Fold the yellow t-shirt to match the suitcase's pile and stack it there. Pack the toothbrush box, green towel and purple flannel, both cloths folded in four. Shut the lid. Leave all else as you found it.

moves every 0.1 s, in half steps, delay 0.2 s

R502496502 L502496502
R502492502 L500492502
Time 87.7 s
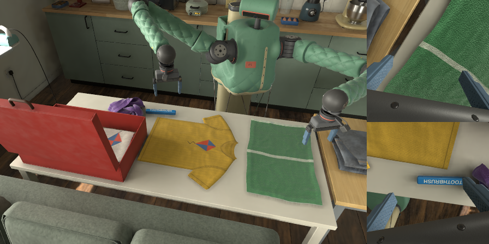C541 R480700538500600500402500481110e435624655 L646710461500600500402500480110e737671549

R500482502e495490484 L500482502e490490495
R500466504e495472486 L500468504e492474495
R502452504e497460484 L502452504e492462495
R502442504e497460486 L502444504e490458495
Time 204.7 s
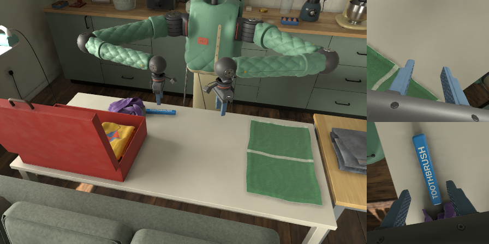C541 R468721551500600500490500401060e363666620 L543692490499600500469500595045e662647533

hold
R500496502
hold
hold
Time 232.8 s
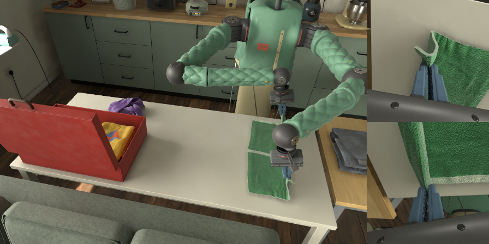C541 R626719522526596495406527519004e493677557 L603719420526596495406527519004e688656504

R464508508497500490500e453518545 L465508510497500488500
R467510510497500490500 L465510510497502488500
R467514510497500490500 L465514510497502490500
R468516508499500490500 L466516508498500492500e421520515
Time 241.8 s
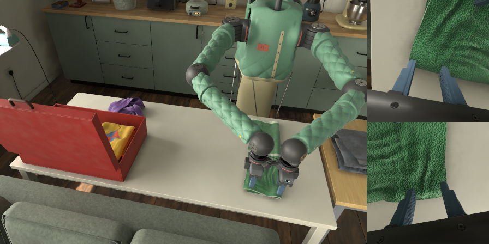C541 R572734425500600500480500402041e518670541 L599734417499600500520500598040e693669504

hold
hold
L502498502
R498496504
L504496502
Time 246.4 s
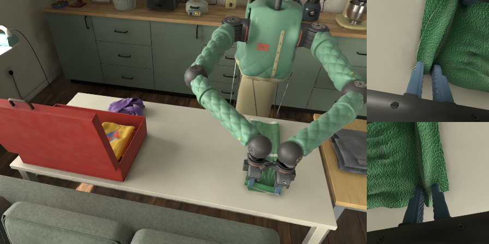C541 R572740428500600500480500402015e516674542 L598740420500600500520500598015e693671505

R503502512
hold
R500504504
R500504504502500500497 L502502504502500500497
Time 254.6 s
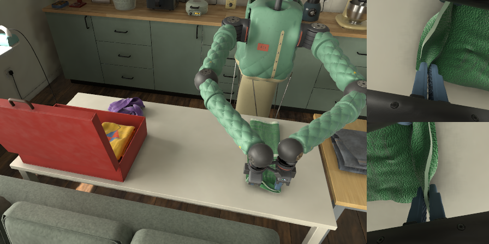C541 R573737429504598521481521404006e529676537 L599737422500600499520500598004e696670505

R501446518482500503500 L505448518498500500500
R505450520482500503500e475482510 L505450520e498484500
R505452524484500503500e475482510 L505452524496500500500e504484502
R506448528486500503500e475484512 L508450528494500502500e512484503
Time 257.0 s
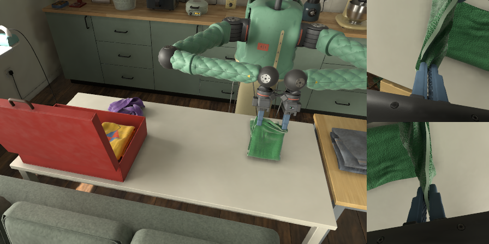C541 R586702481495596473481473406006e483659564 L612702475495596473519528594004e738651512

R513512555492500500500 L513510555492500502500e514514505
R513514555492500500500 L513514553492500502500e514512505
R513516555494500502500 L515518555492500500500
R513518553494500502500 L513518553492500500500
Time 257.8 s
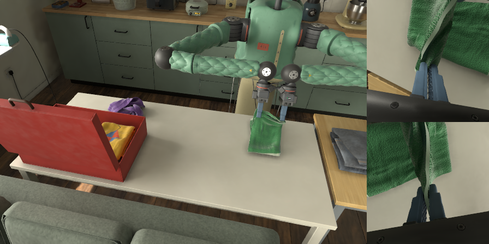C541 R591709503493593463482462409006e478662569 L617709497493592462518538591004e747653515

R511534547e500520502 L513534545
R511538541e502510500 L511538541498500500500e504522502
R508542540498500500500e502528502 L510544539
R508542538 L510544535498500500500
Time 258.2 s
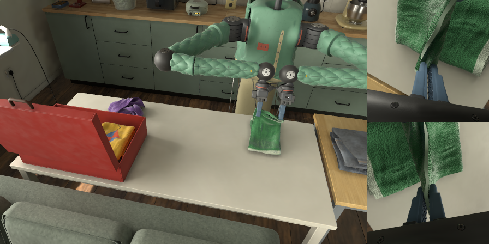C541 R593716513492591460482459411006e477666570 L620716507492591460518541590004e749657516

R506548536 L508546534
R506548530 L508548532
R506544526498500502500 L506544526498500500500
R505536522 L505538522
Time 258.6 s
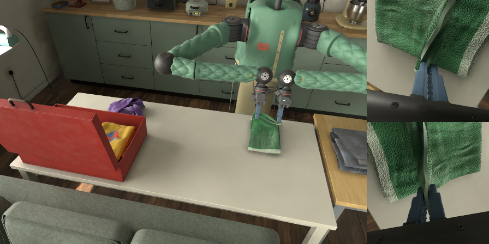C541 R595726520492591459482459411006e477672570 L622726514492591459518542589004e749662516

R503528516 L505530516
R503520512 L503520512
R500508506 L502510506
R500502504
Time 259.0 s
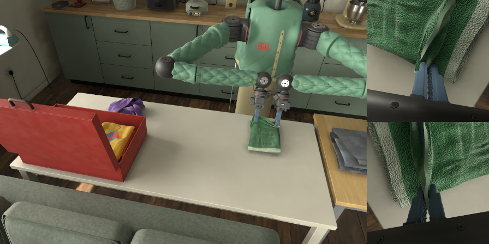C541 R596734524492591459482458411006e478677570 L622734518492591459518542589004e749668517

hold
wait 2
L500496502
R500496502500500500505 L500496502500500500510
R500496502504500498500 L500498502504500498504
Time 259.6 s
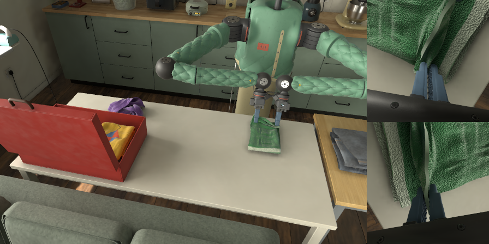C541 R596735524492591459482458411006e478678570 L623735518492591459518542589004e749669517

R500496502508500498515 L500498500508500498518
R498498500514500497500 L498498500514500497500
R498498500520500497519 L496498500520500497529
R500498500526500494500e502494498 L496498498526500494500
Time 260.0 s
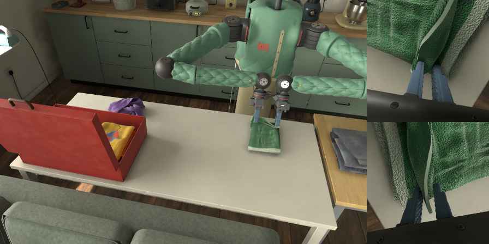C541 R596735525493592462482461410021e478678571 L623735518492592461518539590011e749669517

R500498500530500494517 L498498498530500494517
R500500498532500494500 L500498498532500494500
R500504502530500494500 L500500502530500494500
R503504514524500495500 L503502512524500495497e492504497
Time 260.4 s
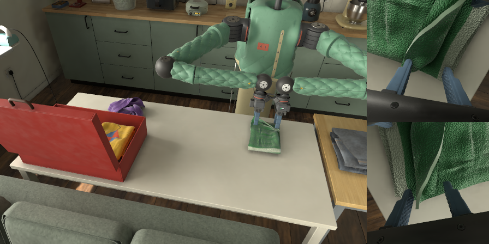C541 R596735524496598479481478404057e478677570 L622735518496598478520522596057e748668516

R504502526516500495493 L506502526518500495491
R506500532510500497500 L506500534512500497500
R508500536508500500491 L506500540
R508498536504500500495 L508500538502500500500
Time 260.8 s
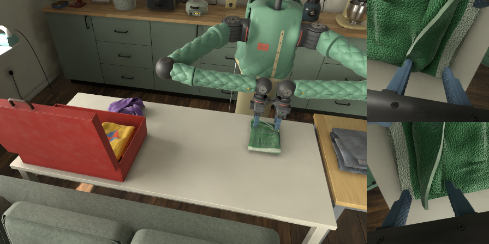C541 R596736526500600496480496402057e478678570 L622735520499600496520504598048e748669516

R508498536500500500492 L508498538502500500493
R506498534 L508498536
R506496534500500500496 L506498538500500500495
R508494534 L506496538
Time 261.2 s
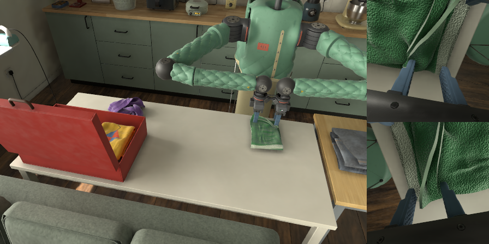C541 R598736533500600499480499402040e478680571 L624736527500600499520501598041e749670516

R508490532 L506490536
R505480524e500490498 L505480524e500492500
R501468514 L503470514e496480498
R500466506 L500466506e498480498
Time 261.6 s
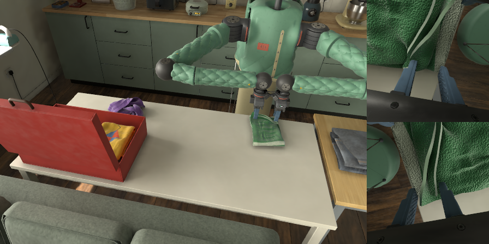C541 R599735540500600499480499402036e478680571 L625735535500600499520501598036e749670517

R500470504 L500470504e498492500
R500476502 L500476502e502496500
R500482502 L502484502
L500490502
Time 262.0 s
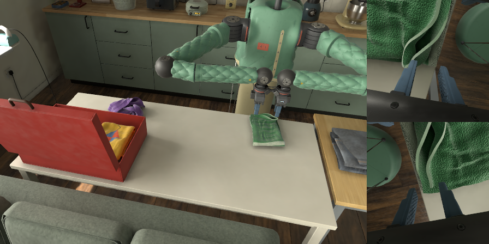C541 R599729542500600499480499402036e477676571 L626729536500600499520501598036e749666517

hold
hold
hold
hold
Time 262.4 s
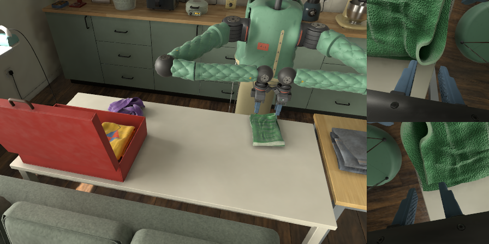C541 R599727542500600499480500402036e477675570 L626727536500600499520501598036e749665517

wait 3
L498498502
hold
L500498502
hold
R500490504 L502492504
R500480508 L502482506
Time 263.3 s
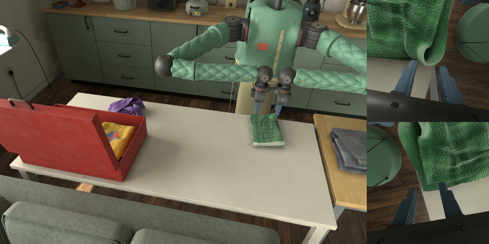C541 R599728542500600500480500402036e477675570 L626727536500600499520501598036e749665516

R500464508502500500504 L502466506502500500504
R500452504504498500500 L504452504504498500500
R497452484504496500505 L503454486506496500505
R493464452506494500500 L499468458506494498500
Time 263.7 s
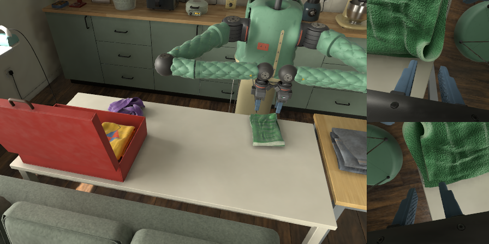C541 R599723543500600500480501402040e477673570 L626722537500600500520500598037e749664517

R490480429508494500500 L494480434508494498500
R489488421508494500500 L491488426508494500500e496498496
R489492421506494500500 L489492427506494500500e492500495
R489492423506496500500 L490492429504494500500e488504493
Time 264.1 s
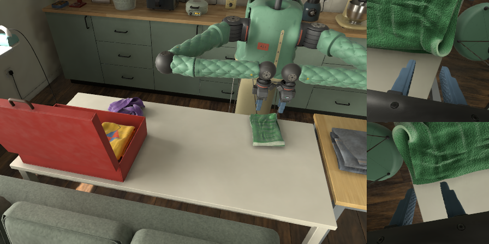C541 R598716532501600505484505401041e478669569 L625716527501600506516494599041e750661517

R489494423506496500500 L488494429506494500500e483506491
R489496421506494500500 L488496429508494500500
R489500425508494500500e528500474 L488500431508496500500
R489504423510494499500 L488506429508496500500
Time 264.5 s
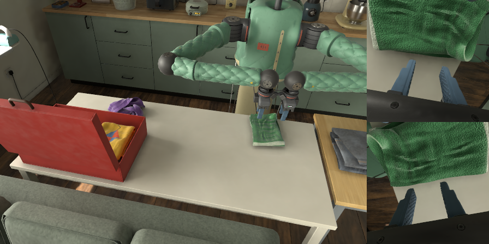C541 R595716515501599511488511401041e482669565 L623716511501599511511489599041e749660516

R491510424508494500500 L488510431510494499500
R491516424510494497500 L488516431510494499500
R492524428510496497500 L488522435510494497500e463520486
R490532431512494499500 L488530439512494497500e461522486
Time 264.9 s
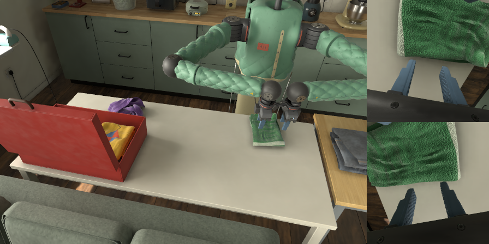C541 R593718498501598518493518402041e488669560 L621718495501598519508481598041e744662514

R493540450510494499500 L489538457510494499500e463530488
R497550478508496500500 L495550480508496500500e476536493
R498548502 L500548502504498500500e486530497
R501534512 L501534512e490528499
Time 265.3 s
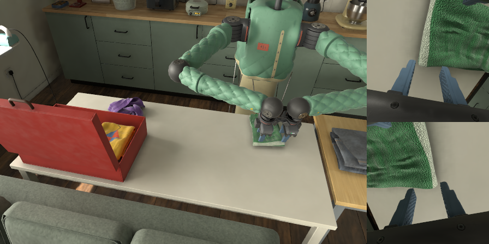C541 R592726485501596527497527404041e496672554 L619726484501596527503473596041e738666512

R501520512 L499518512e492520498
L498506506
hold
hold
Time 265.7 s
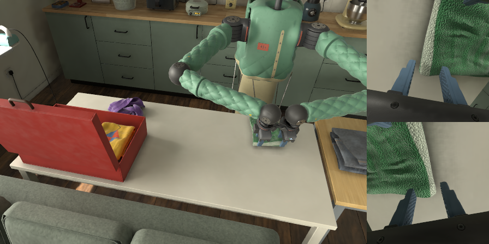C541 R592733486501596528497528404041e496677554 L619733485501596528503472596041e737670512

R500498502
R500508506 L500508506
R501526512 L499526512
R499532512 L499532512
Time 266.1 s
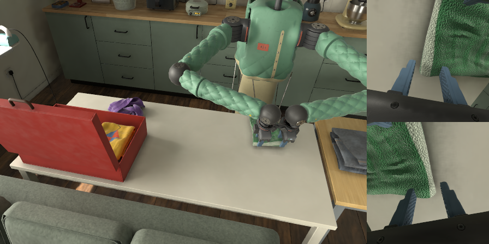C541 R592733486501596528497528404041e496677554 L619733485501596528503472596041e737670512

R498520508 L500520508
R500506504 L500506504
R500502504 L500502504
R500502504
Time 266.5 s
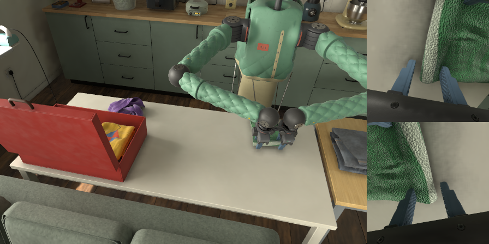C541 R592738487501596528497528404041e496680555 L619738487501596528503472596041e738673512

R500502504 L500500504
R500502504
R500502504 L500500502
L500502502
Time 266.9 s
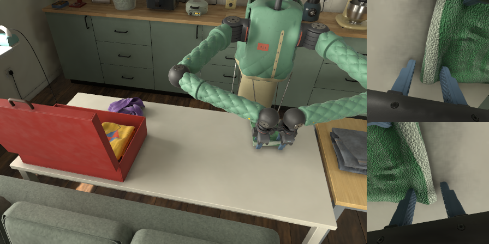C541 R592739488501596528497528404041e496681555 L619739487501596528503472596041e738674512

R500500502
hold
hold
R500502502 L498500504
L498502504
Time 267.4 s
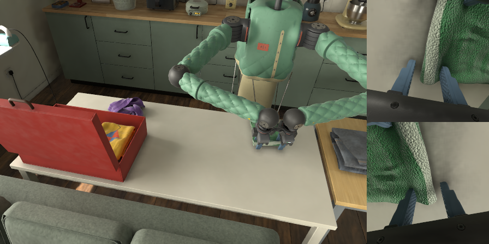C541 R592739488501596528497528404041e496681555 L619739487501596528503472596041e738674512

R500502504502498500497 L500502504502500500497
R500502506504498500500 L500500504504500500500
R500502508508500500494 L500500506506500500500
R500500508510500499500 L500500508508500500496
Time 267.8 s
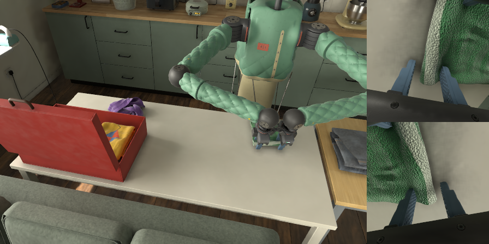C541 R592739488501596528498528404039e496681555 L619739487501596529503471596041e737674512

R498500508510500499496 L500500506508500500493
R498502508510500499500 L500500506510500499500
R500500508510500499494 L500500506508500500494
R501500510 L500500508
